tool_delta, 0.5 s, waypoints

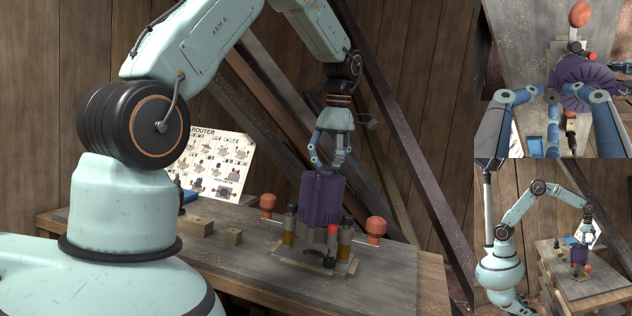R 254 170 928, 0 100 0, -84 0 -55, 34, tips 0 -25 146, 22 13 146, -22 13 147. Base. Camera 422, 2 18 98, 100 -9 0

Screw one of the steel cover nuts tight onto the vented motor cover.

R500500500500500500475t500508499i492495498m510494497
